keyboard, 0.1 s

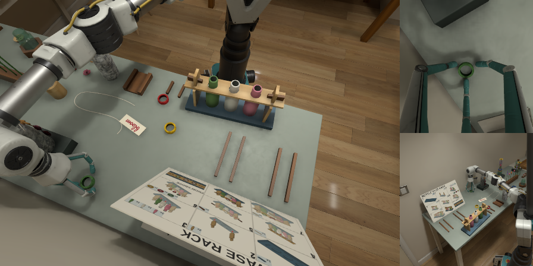R -376 642 125, 0 100 0, 97 0 24, 53, tips 0 -33 200, 29 17 199, -28 16 199. Base. Camera 656, -2 91 41, 100 2 0

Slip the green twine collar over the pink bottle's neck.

> x6 index 0 -1 0 middle 1 -1 0
